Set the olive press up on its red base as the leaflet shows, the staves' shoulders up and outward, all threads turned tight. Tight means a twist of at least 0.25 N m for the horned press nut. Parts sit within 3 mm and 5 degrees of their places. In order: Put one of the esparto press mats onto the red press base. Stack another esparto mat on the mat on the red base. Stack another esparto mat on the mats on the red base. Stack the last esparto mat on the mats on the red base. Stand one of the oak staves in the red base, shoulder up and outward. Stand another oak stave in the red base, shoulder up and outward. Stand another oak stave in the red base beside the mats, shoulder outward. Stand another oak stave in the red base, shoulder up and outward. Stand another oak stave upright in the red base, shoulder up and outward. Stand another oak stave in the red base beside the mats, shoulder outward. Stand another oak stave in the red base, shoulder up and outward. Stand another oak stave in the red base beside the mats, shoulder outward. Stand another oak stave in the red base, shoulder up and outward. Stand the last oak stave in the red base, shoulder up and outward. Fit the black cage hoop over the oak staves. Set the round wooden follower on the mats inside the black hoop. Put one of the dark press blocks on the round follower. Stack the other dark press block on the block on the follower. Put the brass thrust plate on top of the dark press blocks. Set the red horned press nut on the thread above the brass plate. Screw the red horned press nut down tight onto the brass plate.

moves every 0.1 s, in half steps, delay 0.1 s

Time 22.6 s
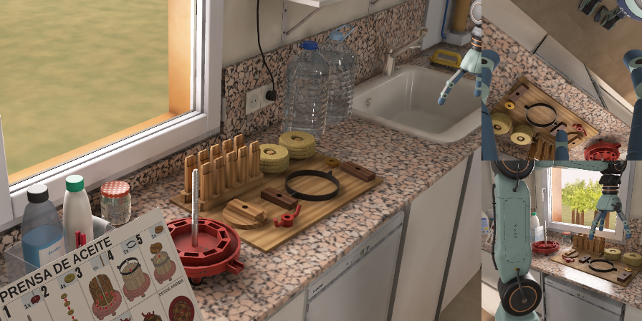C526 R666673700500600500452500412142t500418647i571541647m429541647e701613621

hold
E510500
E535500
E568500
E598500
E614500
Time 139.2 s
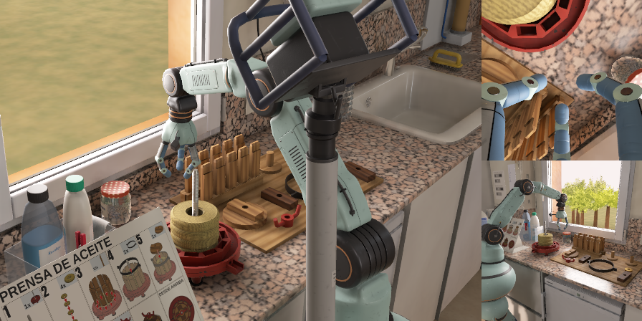C526 R467715663496600500416497555040t500472647i524514647m476514647e524631599

R512500521
R524502545500502500500
R538504570501510498500
R547506587501518496500
R551508592501520496500
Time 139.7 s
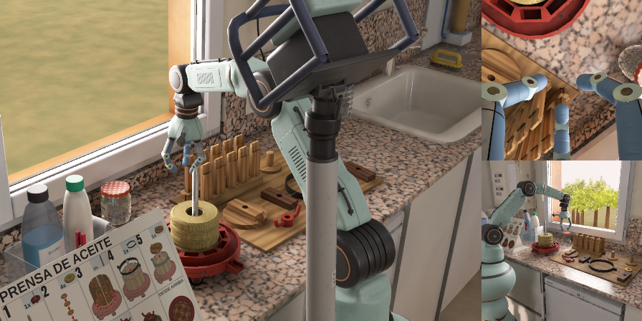C526 R472715672497600500418497557040t500472647i524514647m476514647e525634604

R549510588501518496500
R542516571500514497500
R527522547
R514516525
hold
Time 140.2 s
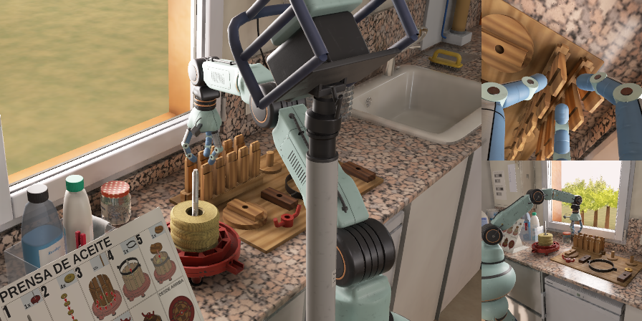C526 R483719693500600499427500568040t500472647i524514647m476514647e527647618

hold
hold
R497518500501500498500
R497534500
R498538499
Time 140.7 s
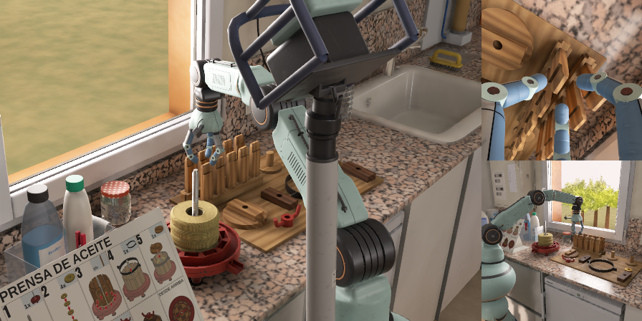C526 R484721694500600500427500568040t500472647i524514647m476514647e527648619

R500530500
R500516500
hold
R500500500500498500500
Rt500505500i496497500m505497500
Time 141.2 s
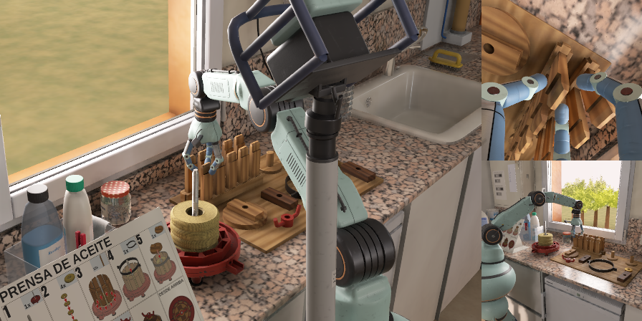C526 R484727694500600500427500568040t500472647i524514647m476514647e526649619

hold
Rt500505500i496497500m505497500
Rt500505500i495497500m505497500
Rt500505500m505497500
Rt500505500i495498500m505497500
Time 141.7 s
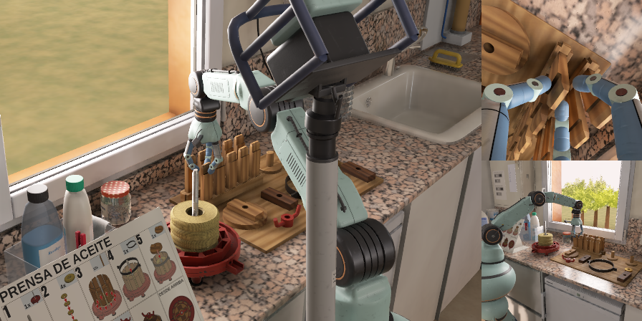C526 R484727694500600500426500567028t500478647i519511647m481511647e526649619

Rt500505500i495497500m505497500
Rt500505500i495497500m505497500
Rt500505500i495497500m505497500
Rt500500499i495497500m502499500
Rt500500499i495496499m501499499
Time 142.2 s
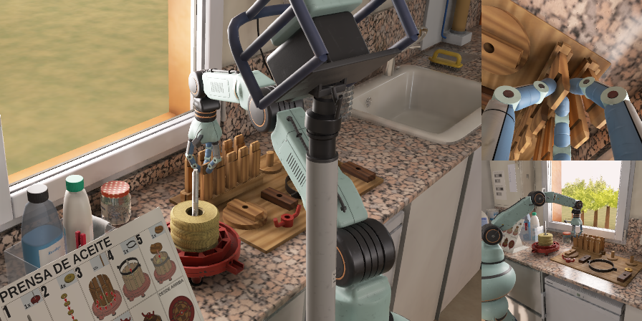C526 R484727694500600500426500567014t500484647i513508647m488508648e526649619

Ri494496499
Rt500506498i493495496m508495496
Rt500519491i481488486m522486485
Rt500529482i471482473m532480472
Rt500532479i470480470m530480471
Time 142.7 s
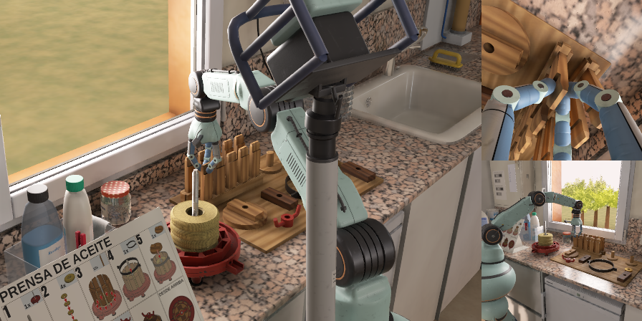C526 R484727694500600500426500567006t500484647i506505646m494506645e526649619

Rt500531479i469480469m531480470
Rt500530480
hold
Rm530480470
hold
R500496500
R500480500
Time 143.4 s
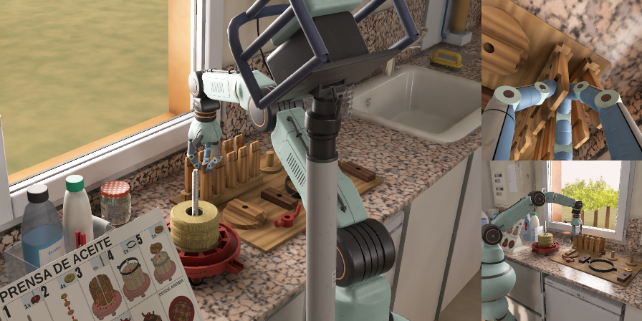C526 R484727694500600500426500567003t500486646i505505645m495505644e526649619

R500464500
R501454498
R499452494500502500500
R493456475500512500500
R486462455500524500500
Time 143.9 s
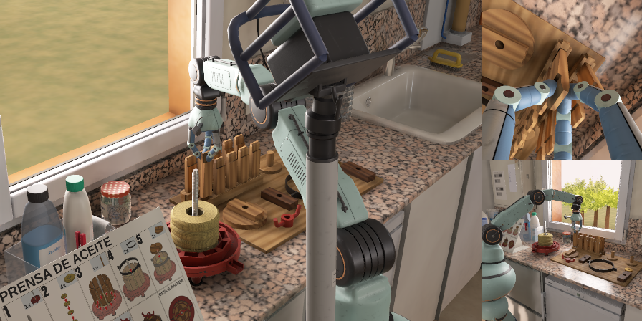C526 R483717693500600500427500569003t500486646i505505645m495505644e527647618

R482472447499532502500
R482484450499536502500
R485492456499538502500
R487494463499538502500
R488496469499538502500
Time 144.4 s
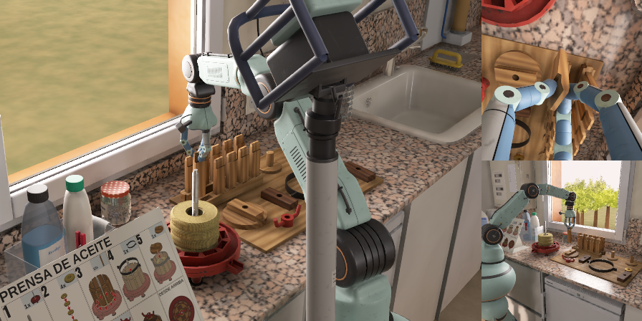C526 R479712680499600500452499588003t500486646i505505645m495505644e527637609

R489496472499538502500
R489496474498538499500
R491498476498538499500
R491498478499538502500
R493496480499538502500
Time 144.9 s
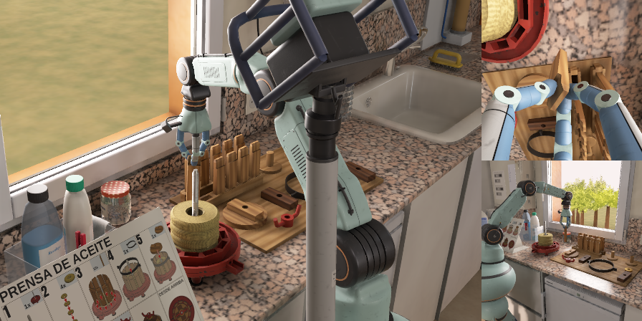C526 R476711673499600500486500599003t500486646i505505645m495505644e527633604

R493498480500536500500
R491498481500538500500
R491498481497538500500
R493498482497538500500
R493498482500538500500
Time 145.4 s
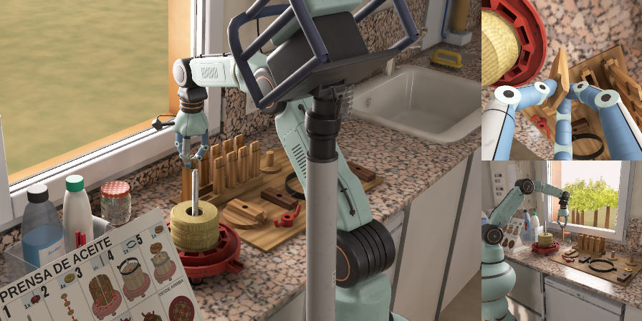C526 R474710667498600499522501598003t500486646i505505645m495505644e527630601

R493496482500538500500
R493496482498538499500
R492498484498538499500
R494498485500538500500
R494498485500538500500
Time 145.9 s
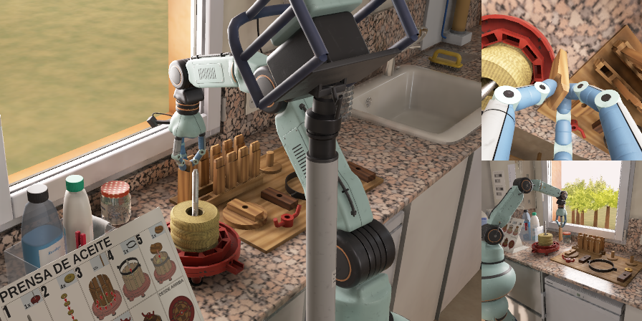C526 R472710663499600499555501584003t500486646i505505645m495505644e527628598

R493498482499538502500
R493496482499538502500
R493496482500538500500
R493498482498538499500
R493498482498538499500
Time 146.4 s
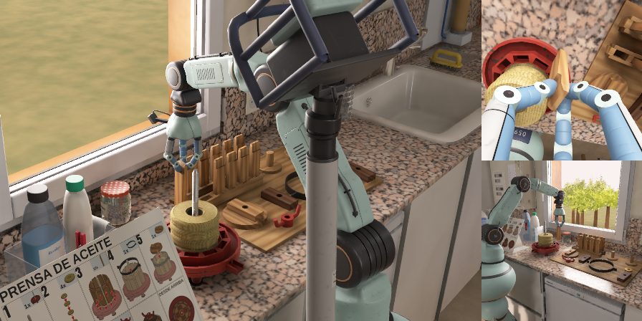C526 R471709658498600500581502559003t500486646i505505645m495505644e527626595

R493496482498538499500
R493496482500538500500
R493496480500538500500
R494496478500538500500
R493496480498538499500
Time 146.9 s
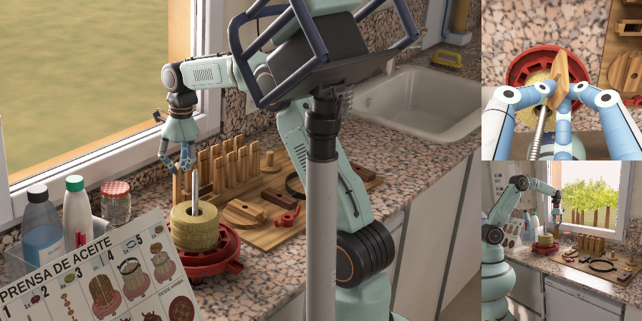C526 R469708653498600500596502527003t500486646i505505645m495505644e527625592

R492496477498538499500
R492496474500538500500
R491494471500538500500
R489496467498538499500
R490498460500538497500
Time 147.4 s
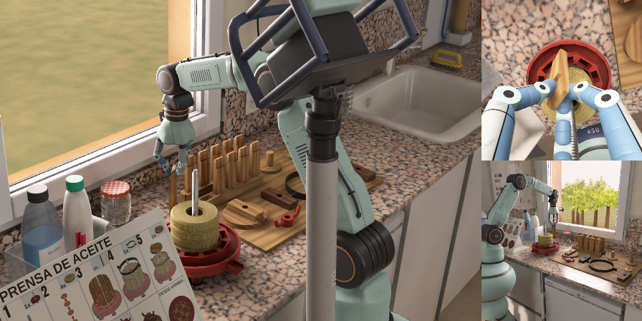C526 R467707646499600500600501491003t500486646i505505645m495505644e528622589

R488500456501536498500
R489512457500530500500
R493522462500522500500
R495516479500510500500
hold
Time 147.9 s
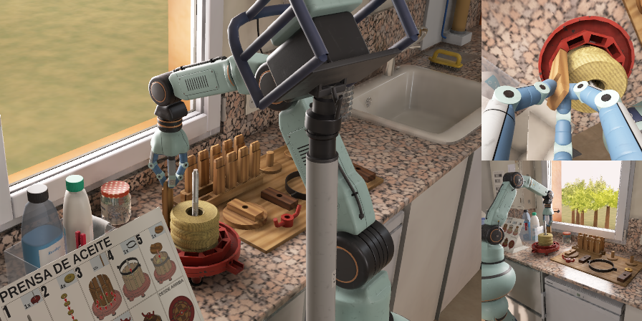C526 R464710636500600500594500465003t500486646i505505645m495505644e528620584

hold
R500500500
R500502500500502500500
R502506501499502502500
R503512502498502503500
R503518502
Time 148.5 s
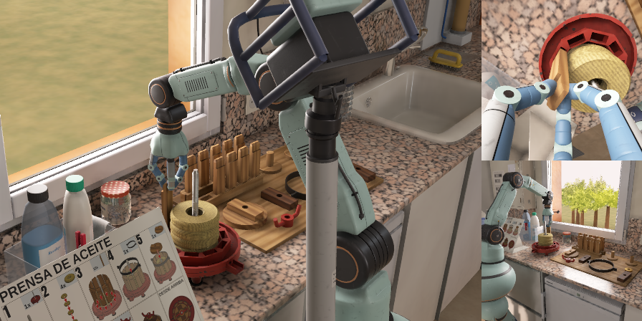C526 R464711636499600500593501464003t500486646i505505645m495505644e528620583

R503522502
R502524501
R500524500
R500524500
R500522500
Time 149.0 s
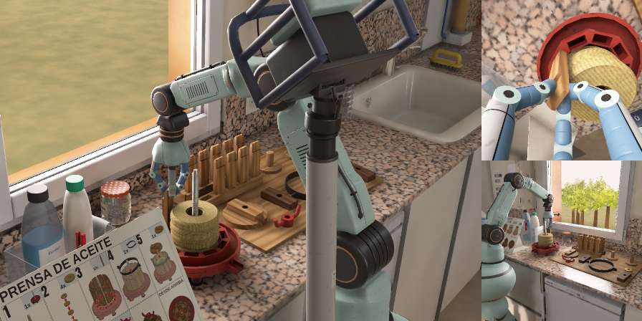C526 R465716636498600499593501463003t500486646i505505645m495505644e527621585

R500512500
R500504500
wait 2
Rt500523486i475484479m524484479
Rt500508496i491494494m509494494
Rt500499500i501500500m499500500
Rt500497500i503502500m497502500
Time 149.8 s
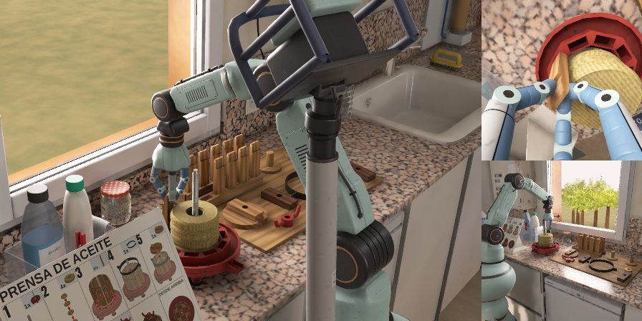C526 R465719636498600499593501463004t500485646i505506645m495506644e526622585

Rt500496500i504502500m496502500
Rt500492500i510504501m490504501
Rt500492500i510504501m490504501
Rt500498500m491503501
hold
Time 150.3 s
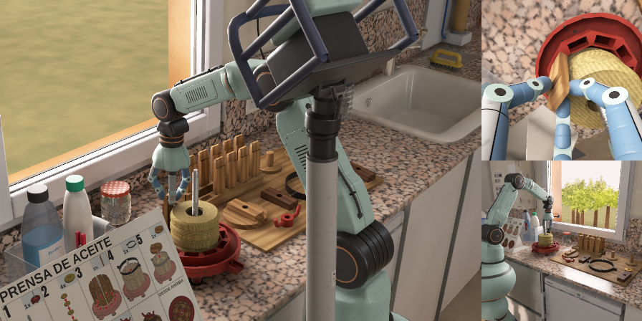C526 R465720636498600499593501463022t500477646i514509646m486510645e526622585

Ri502501501m497500501
R500496500t500495500i507503501m493503501
R500476500
R500456503i505502500
R506456522500490500500
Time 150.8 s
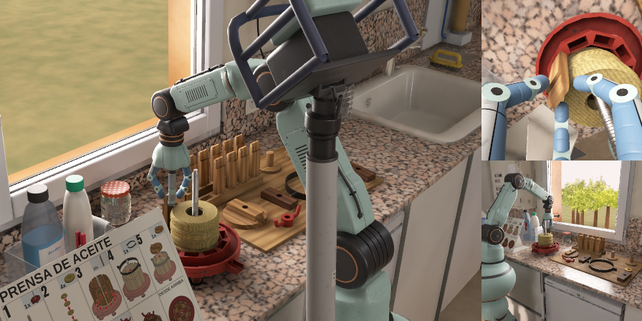C526 R465718636498600499593501463035t500474646i522513647m478513647e527621585

R511472543500480500500
R511488553500470500500
R512500554501464498500
R511504546501462498500
R511506538500462500500
